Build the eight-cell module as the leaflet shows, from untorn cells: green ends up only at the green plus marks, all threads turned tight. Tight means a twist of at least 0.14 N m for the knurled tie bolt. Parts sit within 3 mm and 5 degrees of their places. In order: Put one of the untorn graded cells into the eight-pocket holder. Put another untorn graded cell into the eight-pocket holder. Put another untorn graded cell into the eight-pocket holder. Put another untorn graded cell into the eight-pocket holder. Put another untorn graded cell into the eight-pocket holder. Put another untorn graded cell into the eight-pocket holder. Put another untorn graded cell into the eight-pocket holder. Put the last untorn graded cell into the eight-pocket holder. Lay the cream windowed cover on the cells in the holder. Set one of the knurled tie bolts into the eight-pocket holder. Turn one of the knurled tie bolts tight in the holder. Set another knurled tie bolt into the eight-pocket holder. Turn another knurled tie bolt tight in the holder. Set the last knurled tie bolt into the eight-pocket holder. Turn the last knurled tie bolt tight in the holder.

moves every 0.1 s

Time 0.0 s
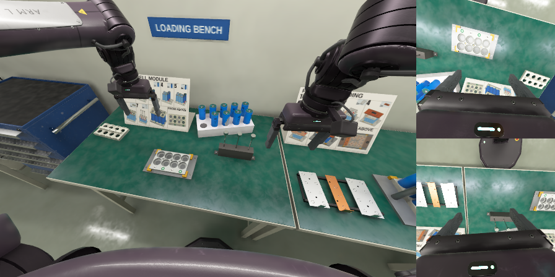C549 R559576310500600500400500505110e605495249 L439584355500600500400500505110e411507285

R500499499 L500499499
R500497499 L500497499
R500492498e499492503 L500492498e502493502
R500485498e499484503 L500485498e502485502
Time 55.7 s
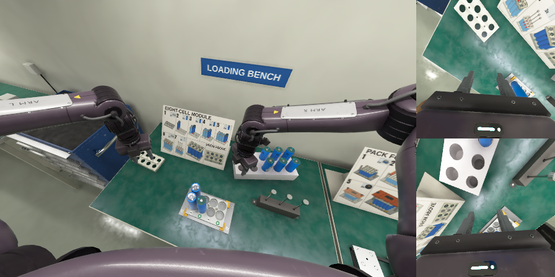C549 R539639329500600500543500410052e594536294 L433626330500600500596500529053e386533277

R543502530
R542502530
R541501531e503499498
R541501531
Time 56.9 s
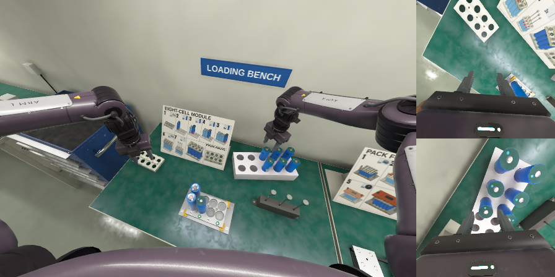C549 R582642361500600500543500410052e597541293 L433627330500600500596500529053e386533277

hold
hold
R500500498500499501500
hold
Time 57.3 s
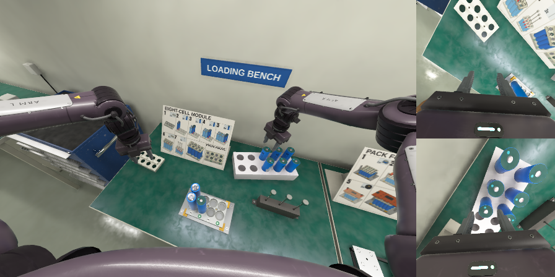C549 R582642361500600500544500410052e597541293 L433627330500600500596500529053e386533277

R500499498500500500500
hold
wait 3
R500500499
hold
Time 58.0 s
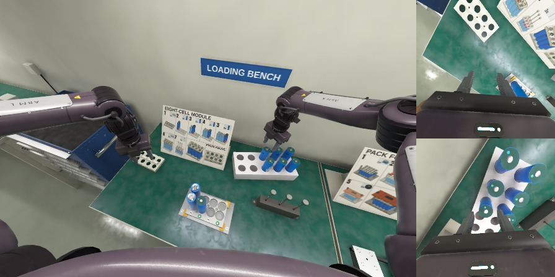C549 R581642361500600500544500410052e597541293 L433627330500600500596500529053e386533277

R500500498
hold
R500499498
hold
R500506498
R500518498
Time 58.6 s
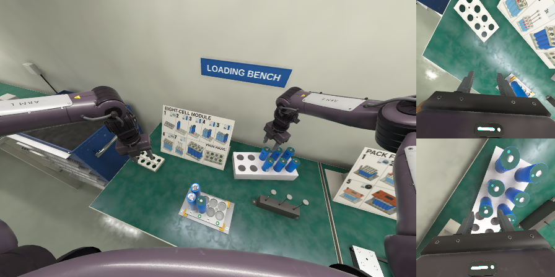C549 R581643361500600500544500410052e597542294 L433627330500600500596500529053e386533277

R500525498
R500527498
R500520498e495520504
R500508498
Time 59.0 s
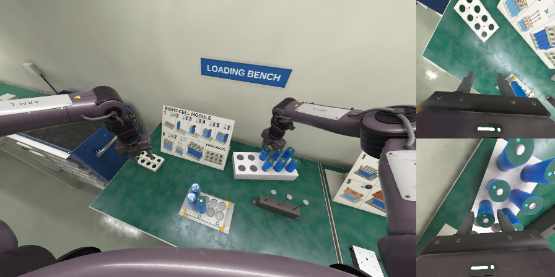C549 R581654361500600500544500410052e595549295 L433627330500600500596500529053e386533277

R501501498
hold
hold
R500499498500500500460
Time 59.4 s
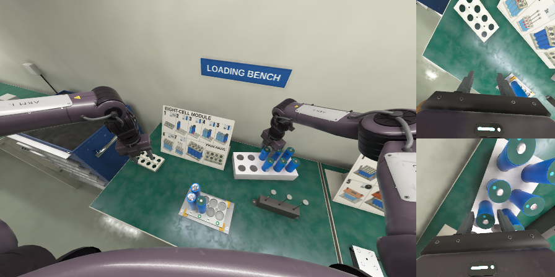C549 R581654361500600500544500410052e595550295 L433627330500600500596500529053e386533277

R500499499500500500460
R500499499500500500460
hold
hold
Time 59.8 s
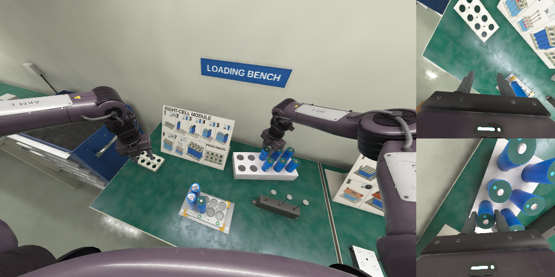C549 R581654361500600500544500410039e595550295 L433627330500600500596500529053e386533277

R500499498500500500460
hold
hold
R501490498
R501473498
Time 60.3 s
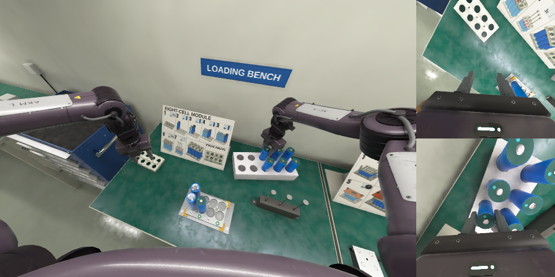C549 R581652361500600500544500410039e595549294 L433627330500600500596500529053e386533277

R500456499
R499447498
R491452492
R477466482500500501500
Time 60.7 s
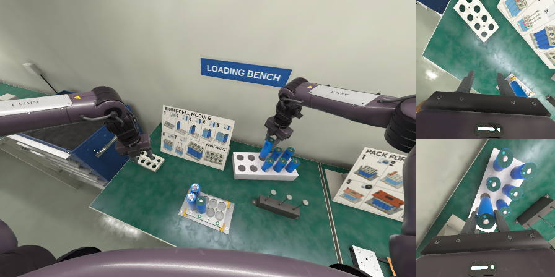C549 R580634360500600500544500410039e599539291 L433627330500600500596500529053e386533277

R466483475e504489495
R461496471499500502500e502497498
R458503470e499501501
R458505469499500502500
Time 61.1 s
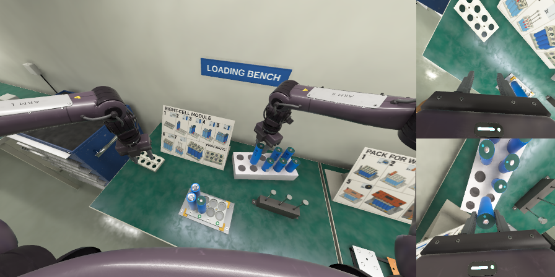C549 R561631347498600499544500410039e602537289 L433627330500600500596500529053e386533277

R457504469499500502500
R458504468498500502500
R458504469499500502500
R458504469499500502500
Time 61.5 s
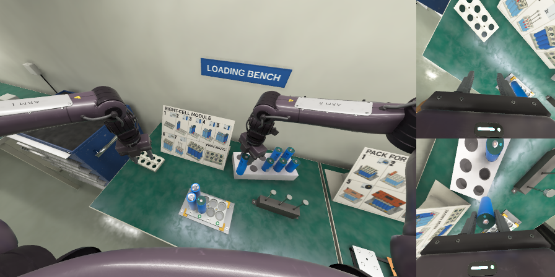C549 R542634333495600498544500410039e600539291 L433627330500600500596500529053e386533277

R458504469499500502500
R458505469499500502500e481505512
R458505469499500502500e480504512
R458504469499500502500e479506512
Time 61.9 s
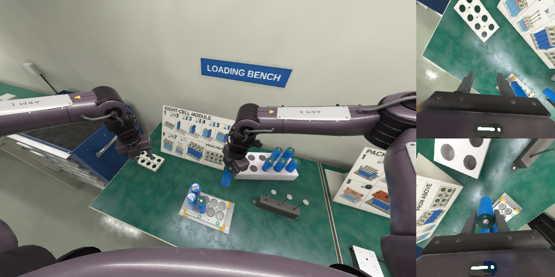C549 R523636320493600497543500410039e593541295 L433627330500600500596500529053e386533277

R459505469499500502500e477509512
R459507470499500502500e473510513
R463510475
R471514481
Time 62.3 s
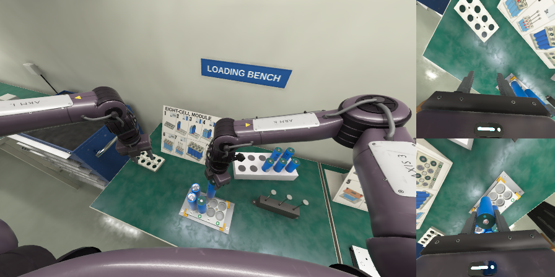C549 R506642309491600496543500410039e582546301 L433627330500600500596500529053e387533277

R482512488
R493504494500500501500
R500499498
hold
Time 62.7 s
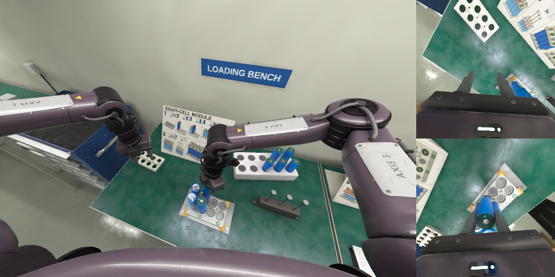C549 R503644307491599496543500410039e578549302 L433627330500600500596500529053e387533277

hold
hold
hold
hold
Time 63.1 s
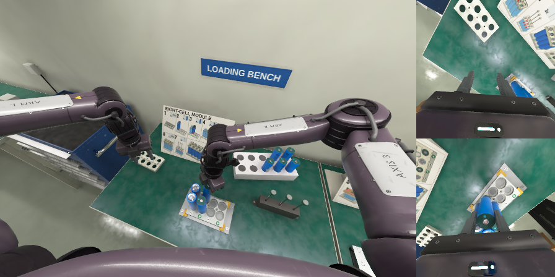C549 R503644307491599496543500410039e578549302 L433627330500600500596500529053e387533277

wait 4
R502498499
hold
hold
hold
R499504497500499500500
